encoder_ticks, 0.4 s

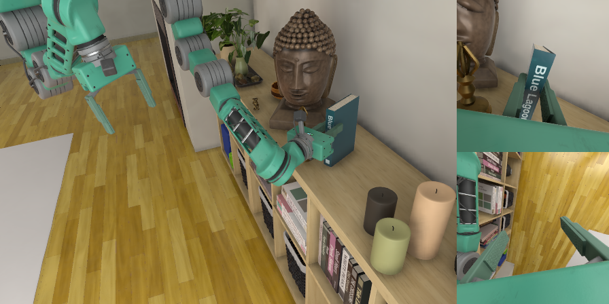R joints -25 11 93 22 120 159 -68, 474 28 943, 6 20 -98, 49 -86 -14, 104. L joints 9 22 41 17 41 136 50, 471 546 786, -44 90 2, 90 44 0, 25. Torso joints 97. Camera 1209 99 1272, -82 16 -55, 26 96 -11
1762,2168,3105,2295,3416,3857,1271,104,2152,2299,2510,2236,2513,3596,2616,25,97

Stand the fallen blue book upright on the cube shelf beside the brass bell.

1761,2167,3104,2295,3417,3856,1271,104,2153,2295,2513,2238,2513,3595,2616,44,97
